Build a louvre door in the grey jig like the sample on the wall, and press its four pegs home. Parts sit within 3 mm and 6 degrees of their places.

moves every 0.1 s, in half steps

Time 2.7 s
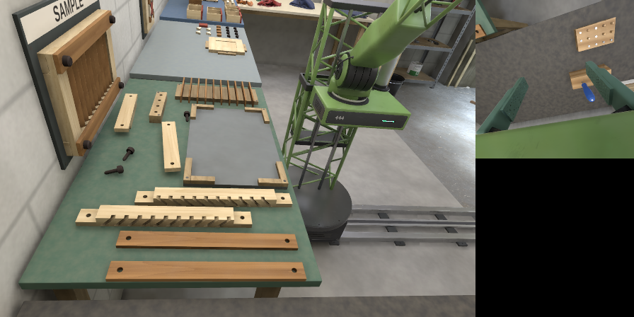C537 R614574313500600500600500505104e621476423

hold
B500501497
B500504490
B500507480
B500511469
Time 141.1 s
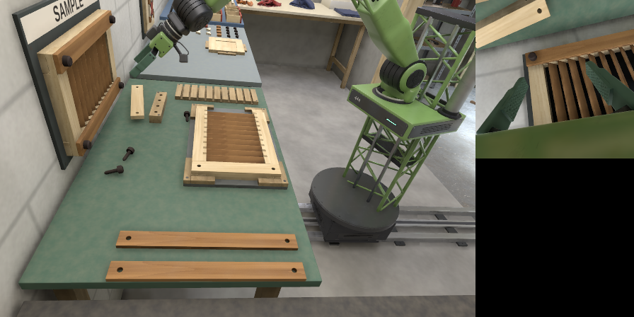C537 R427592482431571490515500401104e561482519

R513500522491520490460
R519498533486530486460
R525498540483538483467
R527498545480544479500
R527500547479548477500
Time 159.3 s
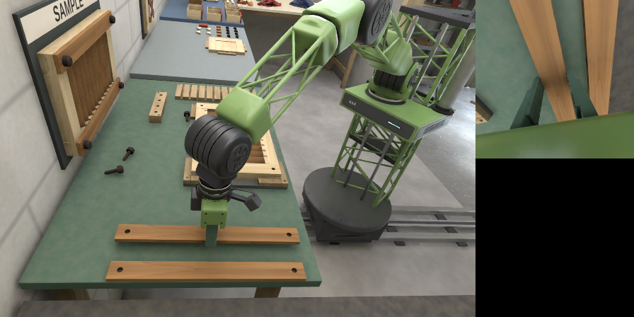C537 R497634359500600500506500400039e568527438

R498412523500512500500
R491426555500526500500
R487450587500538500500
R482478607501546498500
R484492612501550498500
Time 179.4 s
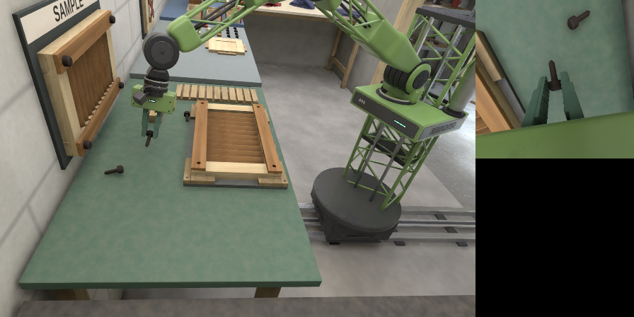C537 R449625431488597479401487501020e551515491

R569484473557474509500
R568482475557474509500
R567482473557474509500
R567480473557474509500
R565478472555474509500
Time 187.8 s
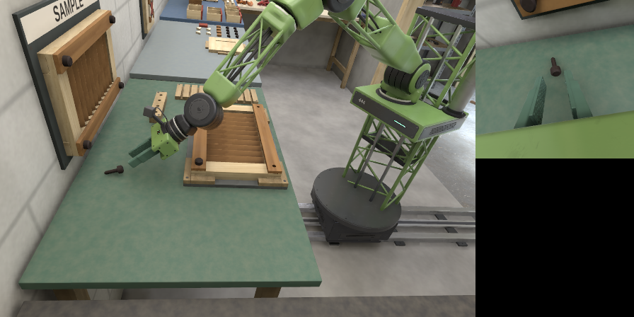C537 R435632413421558481477501597032e559519473

hold
hold
hold
hold
hold
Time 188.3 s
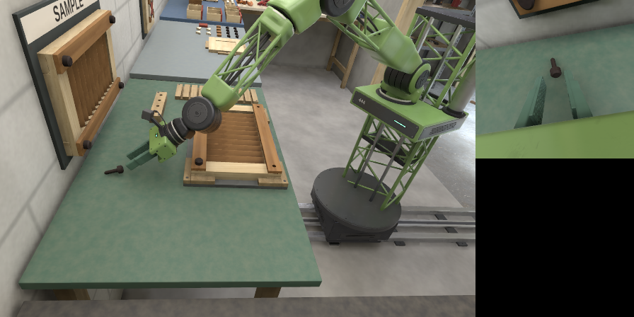C537 R435633413420557481477501597032e558521473

R488508497502494501500
R476516495502486501500
R467526491500488500500
R465526491
R469522490
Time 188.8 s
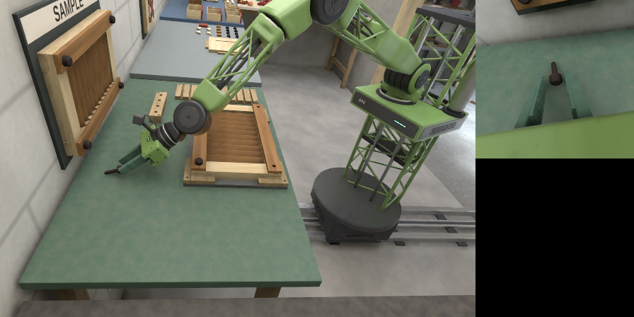C537 R428637411422558476471500596032e554527474

R479514494
R491506496
R496502499
hold
R500502500500500500468
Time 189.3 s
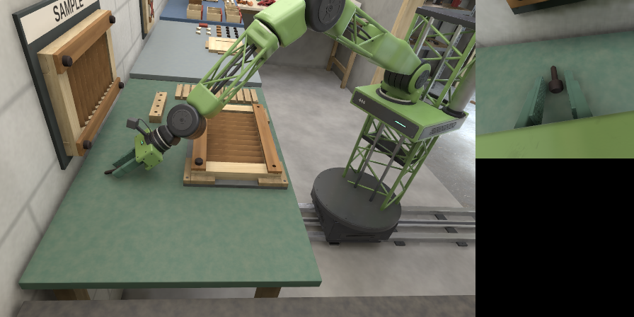C537 R425639410422557476471500596032e552531473

hold
hold
hold
hold
hold
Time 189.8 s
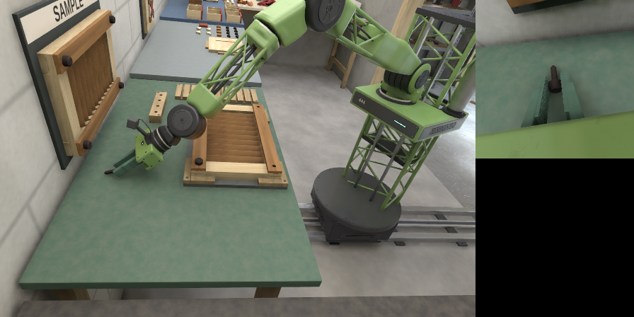C537 R426639410422557476471500596020e552531473

hold
hold
R515486506
R531470510
R542456514500498500500
R544460519503496497500
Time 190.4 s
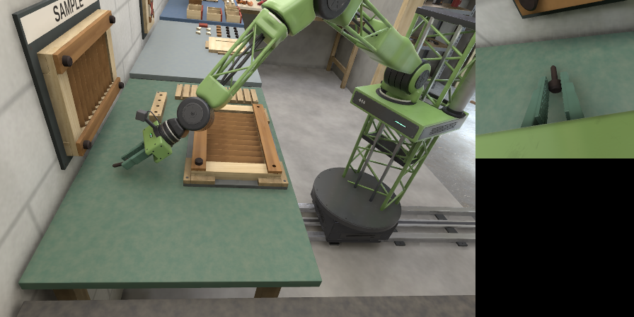C537 R432633412422557475470500595020e555523475

R545468539508488490500
R544478558513478484500
R542486574519470479500
R544488580522466476500
R547488589524464473500
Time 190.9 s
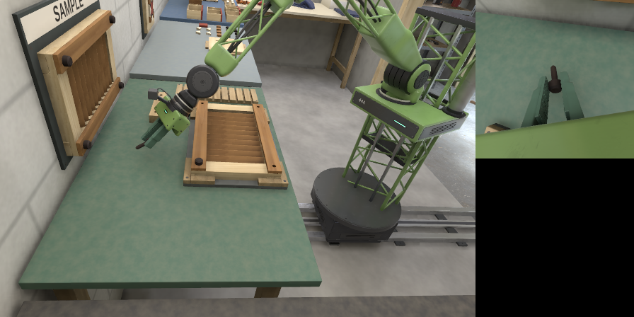C537 R444627430439573469448492585020e559505488

R550490597526462472500
R553490605531462471500
R554488607535464471500
R553488611537466472500
R553486611540466470500
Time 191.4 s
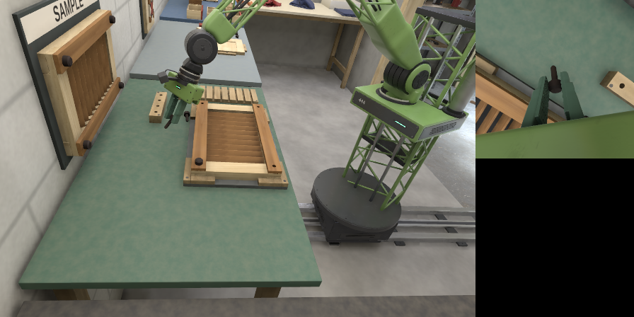C537 R459624458470593478420488559020e561493504

R552484613542468469500
R550482612546470471500
R549482616548472471500
R550480619550474470500
R547478615550476470500
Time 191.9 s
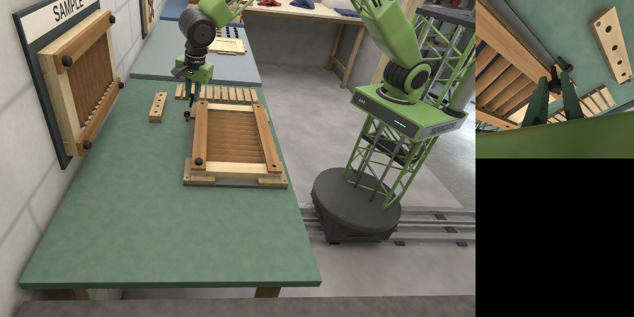C537 R473618489497599515405492531020e562488511

R544478607552480471500
R534494584543486478500
R521518549527492485500
R510524523514496492500
R503516508
